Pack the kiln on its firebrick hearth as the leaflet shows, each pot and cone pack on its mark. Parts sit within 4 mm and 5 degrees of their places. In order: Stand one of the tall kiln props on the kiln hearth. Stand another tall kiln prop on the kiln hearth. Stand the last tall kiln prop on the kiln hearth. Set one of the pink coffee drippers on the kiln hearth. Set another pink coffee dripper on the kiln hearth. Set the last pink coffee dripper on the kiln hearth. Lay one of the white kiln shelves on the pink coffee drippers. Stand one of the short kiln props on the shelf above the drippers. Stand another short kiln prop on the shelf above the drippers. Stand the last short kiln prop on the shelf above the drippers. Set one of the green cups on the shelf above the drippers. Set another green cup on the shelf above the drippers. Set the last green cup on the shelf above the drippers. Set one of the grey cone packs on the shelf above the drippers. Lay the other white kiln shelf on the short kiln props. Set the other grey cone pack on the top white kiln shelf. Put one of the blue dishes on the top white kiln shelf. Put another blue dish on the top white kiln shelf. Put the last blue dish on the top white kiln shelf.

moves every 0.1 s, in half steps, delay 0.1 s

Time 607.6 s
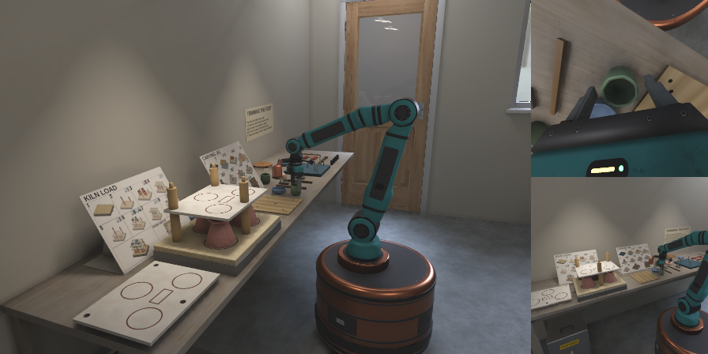C516 R535657727500600500526500403084

hold
hold
R500498500500500500460
R500498500500500500460
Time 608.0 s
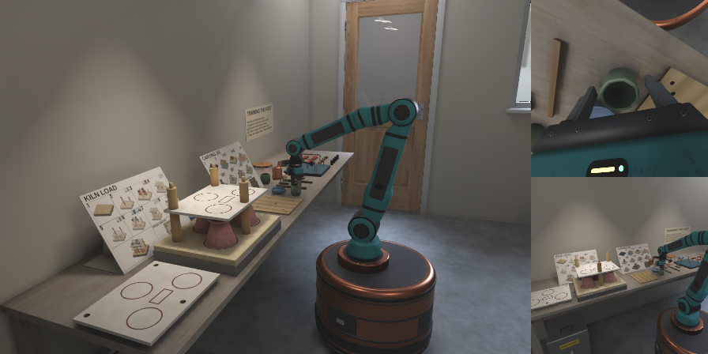C516 R535659727500600500526500403084

R502498501500500500460
R502498501500500500460
R503498499500500500490
R503498499500500500490
R503498499500500500490
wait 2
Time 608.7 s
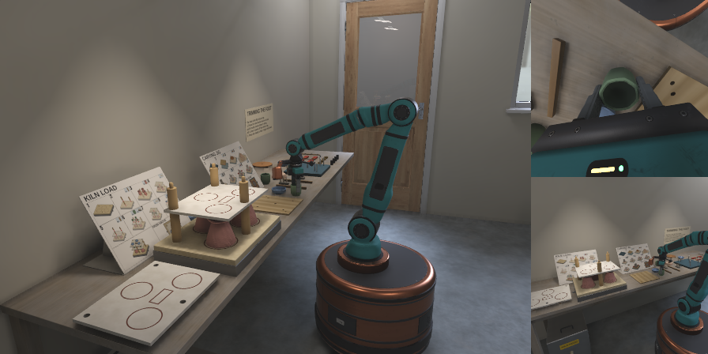C516 R535659727500600500526500403057

R500498500
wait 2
R503484499
R501468498
R495444487
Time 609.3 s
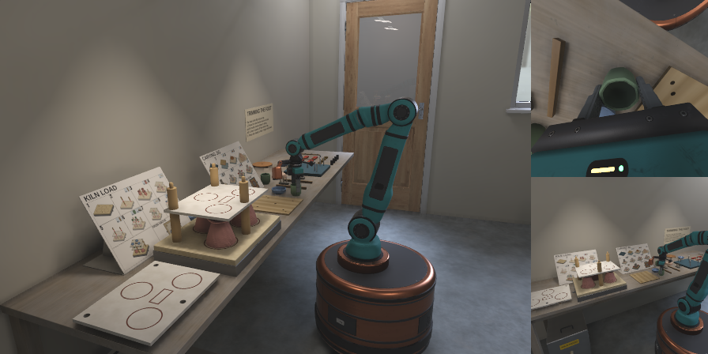C516 R535658727500600500526500403057

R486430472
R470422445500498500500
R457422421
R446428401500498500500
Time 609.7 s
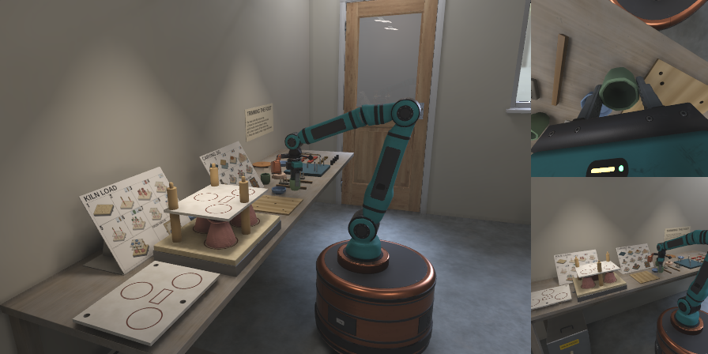C516 R533648723500600500526500404057

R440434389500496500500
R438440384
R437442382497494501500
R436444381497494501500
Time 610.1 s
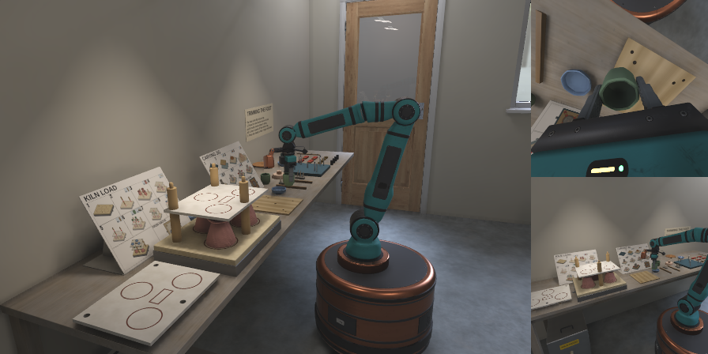C516 R523637706500600501528501404057

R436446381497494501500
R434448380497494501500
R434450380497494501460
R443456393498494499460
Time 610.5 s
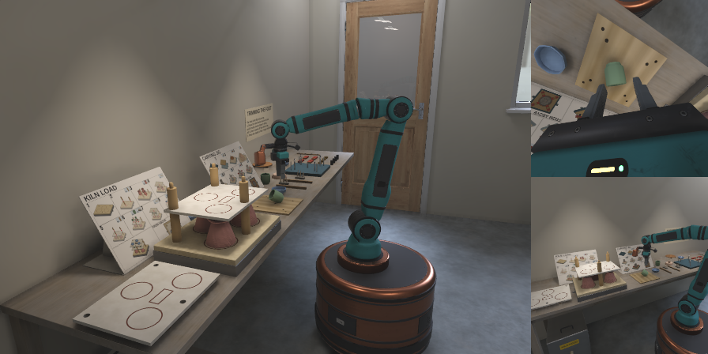C516 R512628686500600501531501405047

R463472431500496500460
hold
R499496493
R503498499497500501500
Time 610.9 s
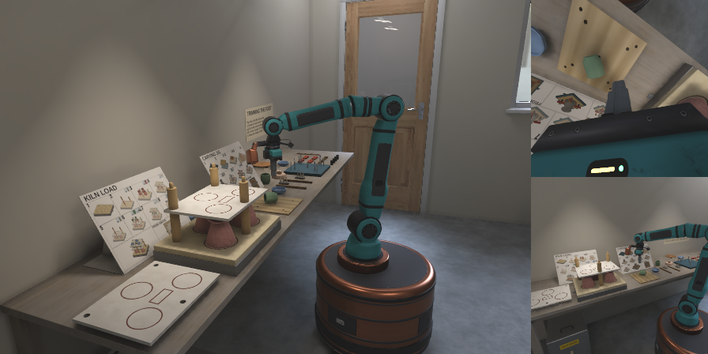C516 R505622672500600501534501406000

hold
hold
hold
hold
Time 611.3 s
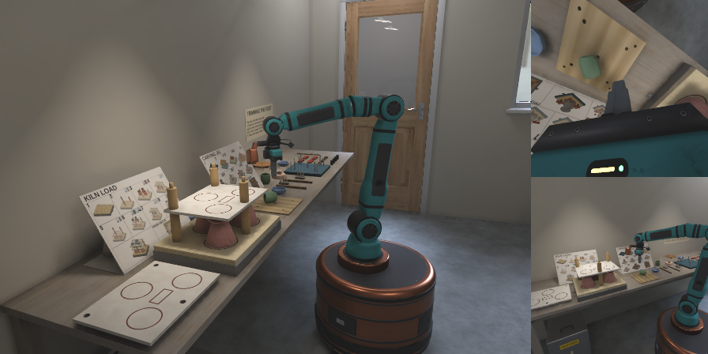C516 R505622672500600500534500406000

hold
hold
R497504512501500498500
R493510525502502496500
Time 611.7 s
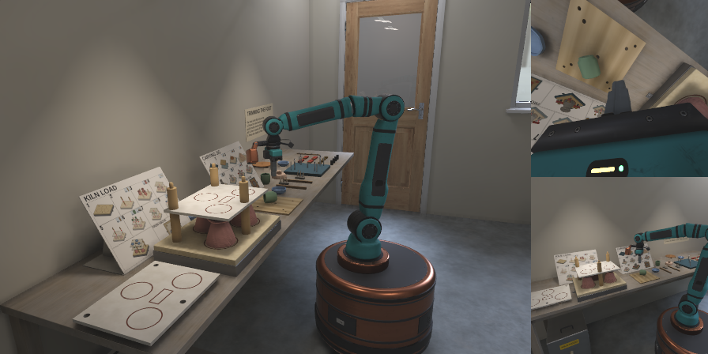C516 R505622672500600500534500406000

R486520544504504486500
R482526558506506476500
R480534572510508463500
R479540580514510456540
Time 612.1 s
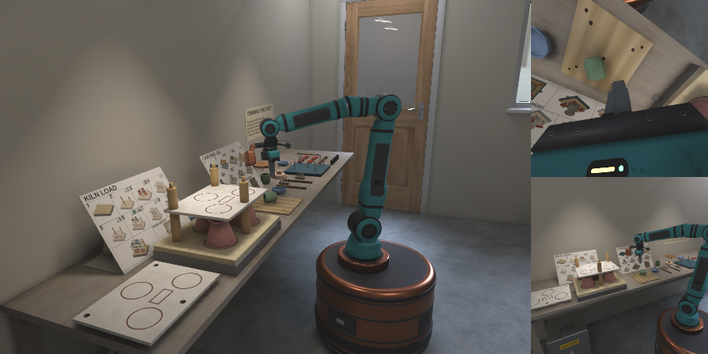C516 R503625678506600501532499405000

R481540577514510454540
R483538567514508460540
R491542549511506470540
R496544529508504482540
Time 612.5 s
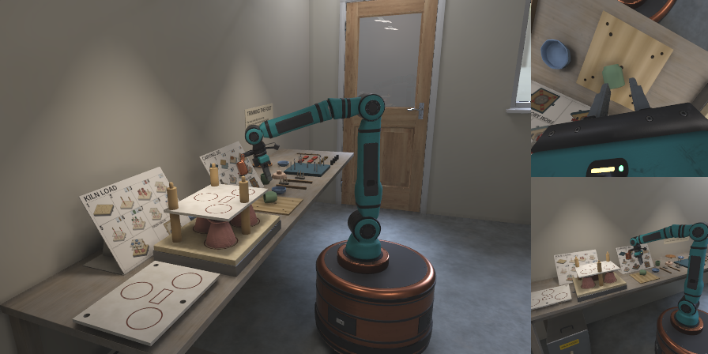C516 R499632691531595507527499404042

R501542513505502489522
R500534504
hold
R502510501
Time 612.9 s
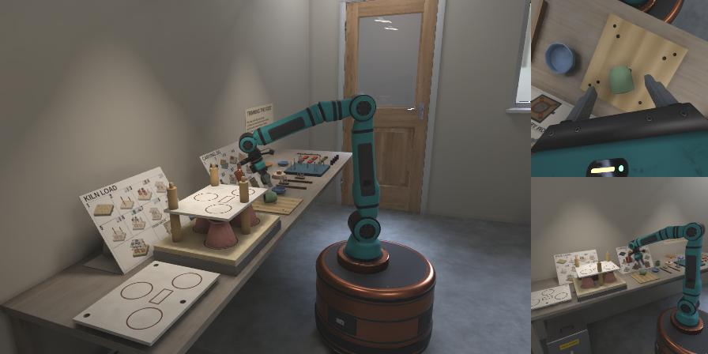C516 R498639694539591510525500403084

hold
hold
hold
R502510501
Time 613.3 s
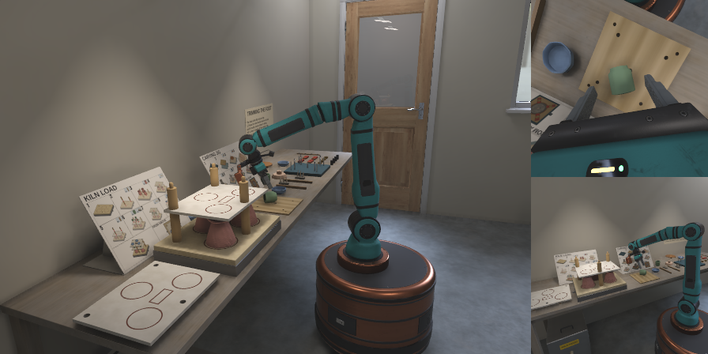C516 R498641695540591510525500403084

R502526501
R502550501
R502564501
R503570499
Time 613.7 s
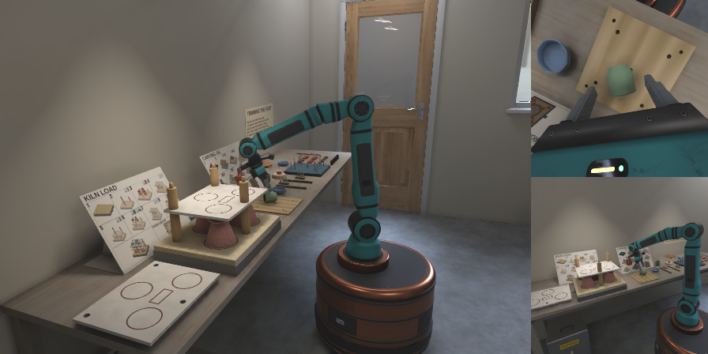C516 R498646695540591510525500403084

R503566499
R503554499
R502540501
R500522500
